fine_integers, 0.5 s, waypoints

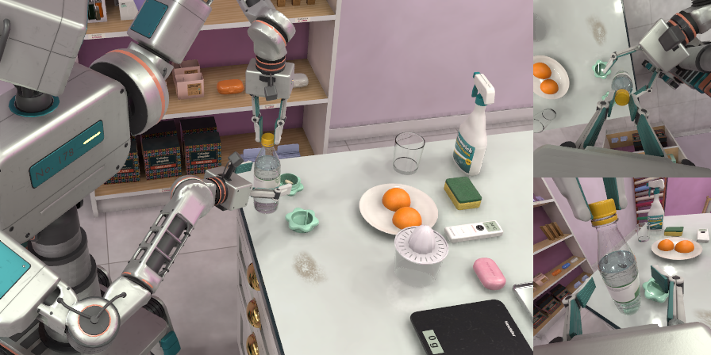R 419 344 126, 15 93 -34, 99 -16 0, 116. L 418 344 255, 0 0 -100, -93 -36 0, 30. Camera 1121 -798 1216, -41 66 -63, 84 54 2
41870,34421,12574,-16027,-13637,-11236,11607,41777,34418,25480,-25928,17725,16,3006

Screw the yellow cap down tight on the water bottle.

41927,34626,12547,-16035,-13608,-11269,7601,41758,34449,25596,-25952,17652,-25,1524
